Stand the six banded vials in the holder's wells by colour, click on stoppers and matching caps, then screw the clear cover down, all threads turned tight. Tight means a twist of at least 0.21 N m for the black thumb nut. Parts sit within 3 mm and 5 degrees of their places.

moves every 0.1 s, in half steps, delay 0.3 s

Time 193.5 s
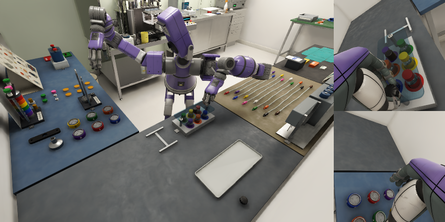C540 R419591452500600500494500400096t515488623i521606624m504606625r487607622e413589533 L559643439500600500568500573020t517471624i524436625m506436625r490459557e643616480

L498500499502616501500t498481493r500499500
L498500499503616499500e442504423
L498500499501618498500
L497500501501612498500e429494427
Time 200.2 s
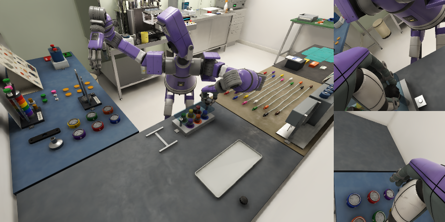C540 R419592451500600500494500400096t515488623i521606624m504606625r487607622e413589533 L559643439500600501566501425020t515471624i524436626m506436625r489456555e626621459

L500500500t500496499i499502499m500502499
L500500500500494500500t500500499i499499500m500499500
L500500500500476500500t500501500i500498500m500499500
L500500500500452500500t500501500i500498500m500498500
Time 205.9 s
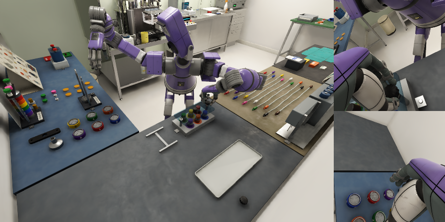C540 R419591451500600500494500400096t515488623i521606624m504606625r487607622e413589533 L559643439499600501569501427020t515471623i524436625m506436625r490457556e629621461

L500500500t500491498i499505499m500506498
L500500500498498499500t500497499i500502499m500502499
L500500500500494500500t500500499i500499500m500500499
L500500500500476500500t500501500i500499500m500499500
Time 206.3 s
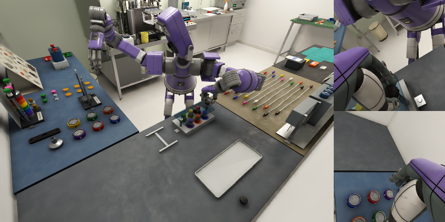C540 R419591452500600500494500400096t515488623i521606624m504606625r487607622e413589533 L559643439500600501565501424021t515472624i524436625m506435625r490457556e626620459

L500500500500452500500t500501500i500498500m500498500
L502500501500422500500t500502500i500497500m500498500e554494555
L502500501500402500500t500503500i500497500m500497500
L501500503500390500500t500502500i500497500m500497500r500501501
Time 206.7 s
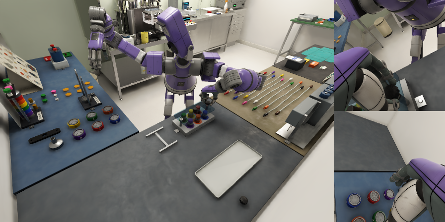C540 R419591451500600500494500400096t515488623i521606624m504606625r487607622e413589533 L559643438500600500574500432024t515474624i524434625m506434625r490457556e627621460

L499500502499390502500r500502504
L500500500499390502500t500501500m500498500r500501505
L500498500499388502500i500499500r500501505e525484548
L497498501500388500500t500501501r500501505
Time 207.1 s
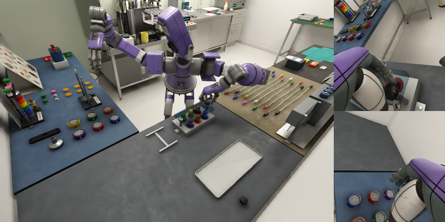C540 R419591452500600500494500400096t515488623i521606624m504606625r487607622e413589533 L560643439501600500600499497030t515476624i524431625m506431625r490458556e639620472

L497500501502390501500r500501505
L498500499501390503500
L498500499499386502500
L498500499500390500500
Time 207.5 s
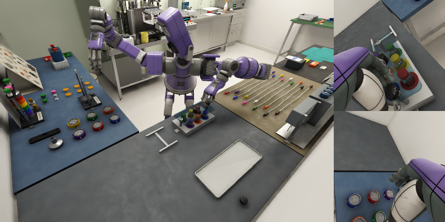C540 R419591452500600500494500400096t515488623i521606624m504606625r487607622e413589533 L559643439501600500572499570032t514477624i524430625m506429625r490459563e644617482

L498500499501388498500
L498500499501388498500e409436429
L500500500501386498500
L500500500503386499500e406436458
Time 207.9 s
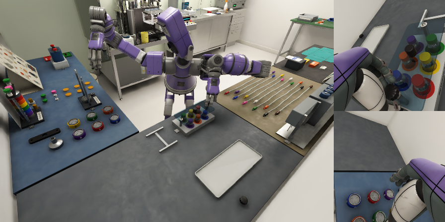C540 R419591452500600500494500400096t515488623i521606624m504606625r487607622e413589533 L559643439499600500499500600032t514477625i524430625m506429625r490460566e636609473

L500500500503390499500e414428481
L500498500501388498500e420430494
L500500500501396498500e434448498
L498500499500432500500
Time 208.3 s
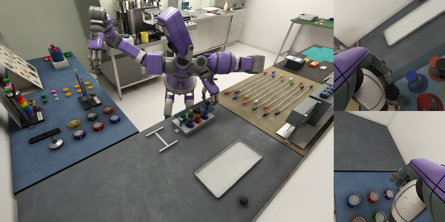C540 R419591451500600500494500400096t515488623i521606624m504606625r487607622e413589533 L559643439499600500427499568032t514477625i524430625m506429625r490460566e618596461

L500500500500472500500
hold
L500500500
Lt500496500i500503500m500503500
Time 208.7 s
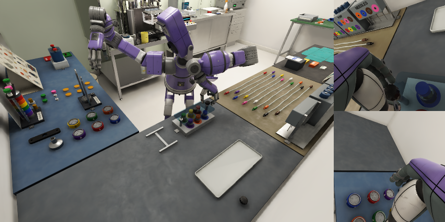C540 R419592451500600500494500400096t515488623i521606624m504606625r487607622e413589533 L559643439500600500401500514032t515477625i524430625m506429625r490460566e605585460

L498500499500502500500t500494500i500505500m500505500
Lt500494500m500505500
L500500500500504500500t500495500i500505500m500505500
L500500500500506500500t501496499i499501500m500501500
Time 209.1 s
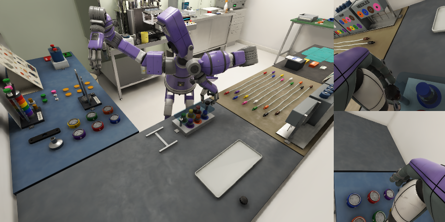C540 R419591451500600500494500400096t515488623i521606624m504606625r487607622e413589533 L559643439500600500401500514029t515475625i524431625m506431625r490460566e604585460

L500500500500512500500t501488497i499505499m500504498r500500498
L500500500500524500500t502480493i498508497m500508496r500500497
L500500500500560500500t502479493i499510497m500509496r500500497
L500500500500594500500t501479493i499511497m500510497r500500497e556514522
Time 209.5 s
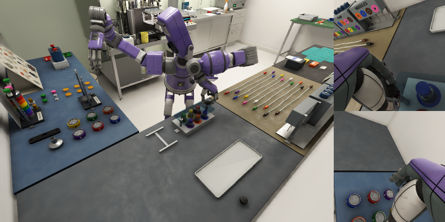C540 R419591452500600500494500400096t515488623i521606624m504606625r487607622e413589533 L559643439500600500401500517022t515472625i524434626m506434626r490460566e605585460

L502500501499612502500m500510496r500500497
L500500500499614502500r500500497e591554531
L500500500500614500500m499510496r500500497e595580530
L500500500500616500500e596592541
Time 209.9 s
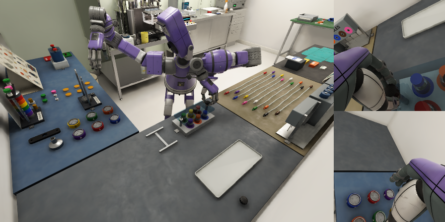C540 R419591452500600500494500400096t515488623i521606624m504606625r487607622e413589533 L559643439500600500422500563019t515470624i524435625m506435625r490459562e611587462

L500500500500618500500t503479493r500499498e591600550
L500500500500616500500
L501500498500614500500
L501500498500618500500r500499499
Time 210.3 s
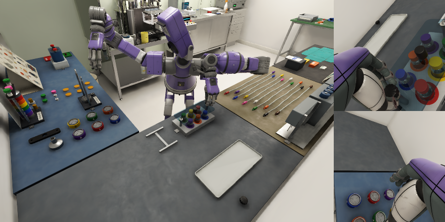C540 R419591451500600500494500400096t515488623i521606624m504606625r487607622e413589533 L559643439500600501494499600019t514470624i524436625m506435625r490459558e630601469

L500500500499614502500
L498500499499618502500e504522501
L499500497497616501500r500499499
L498500499498618499500
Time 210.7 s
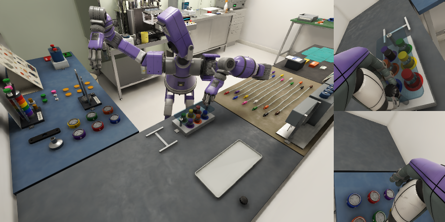C540 R419591452500600500494500400096t515488623i521606624m504606625r487607622e413589533 L559643439500600501570499572019t515470624i524436625m506436625r490458557e643616480

L498500499500618500500
L498500499500616500500e444504426
L498500499500618500500
L497500501499608497500e433490433
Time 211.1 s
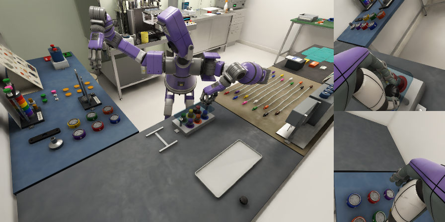C540 R419591452500600500494500400096t515488623i521606624m504606625r487607622e413589533 L559643439500600500600500497019t516470624i524436625m506436625r490457556e641621476

L497500501499570497500t500479493m500508497
hold
L499500502501506498500
hold
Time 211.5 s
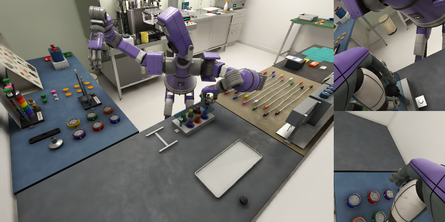C540 R419591451500600500494500400096t515488623i521606624m504606625r487607622e413589533 L559643438499600500569501428019t516470624i524436625m506436625r490457556e629621461

hold
L499500502499500497500t500484495i498508498m500506498
L499500502499496497500t500494498i499503499m500502499
L499500502499476497500t500501500i500499500m500499500
L499500502499452497500t500501500m500499500
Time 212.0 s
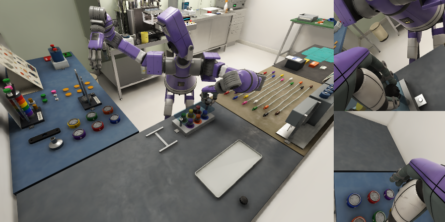C540 R419591451500600500494500400096t515488623i521606624m504606625r487607622e413589533 L559643438499600501565502424019t516470624i524436625m506436625r490457556e626621459

L500500500501422498500t500501500i500498500m500498500
L502500501501402498500t501501500i500497500m500497500e561490567
L502500501500388500500t501504500i500495500m500495500r500501502
L501500503500388500500r500501505
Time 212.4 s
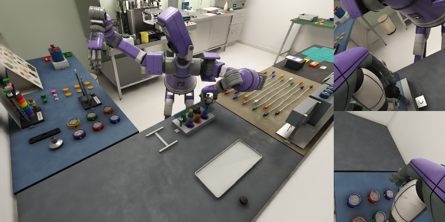C540 R419591451500600500494500400096t515488623i521606624m504606625r487607622e413589533 L559643439500600500581500441024t515473625i524434626m506435625r490457556e632621464

L499502502500386500500r500503506
L499500502500388500500r500502506
L500500500499390502500r500501505e511480526
L500500500499390502500
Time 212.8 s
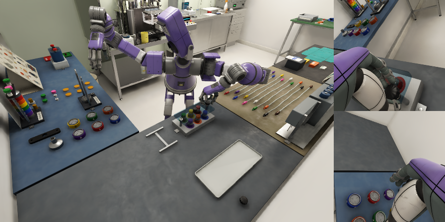C540 R419591452500600500494500400096t515488623i521606624m504606625r487607622e413589533 L559643439500600500600499507031t515476625i524430625m506430625r490458558e641619476

L499500502500388500500r500500502
L498498499500388500500
L498498499500388500500
L498500499500386500500
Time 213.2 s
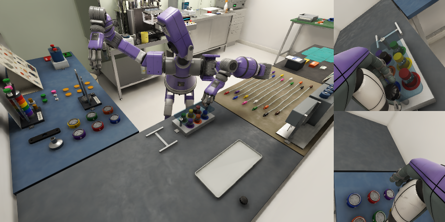C540 R419591452500600500494500400096t515488623i521606624m504606625r487607622e413589533 L559644439500600500564500576033t515477625i524429626m506429625r490460565e644616481

L498500499500386500500e408440427
L498500499501386498500
L500500500503386499500e402436457
L500502500503390499500e414428481
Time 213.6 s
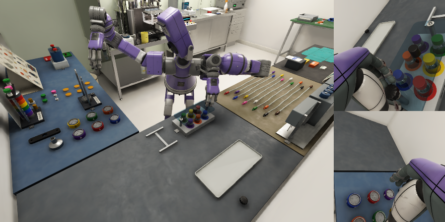C540 R419591452500600500494500400096t515488623i521606624m504606625r487607622e413589533 L559643439499600500490500599033t515477625i524429626m506429625r490460566e632606469

L500500500503390499500e422428496
L500500500501394498500e432446497
L500498500501430498500
hold
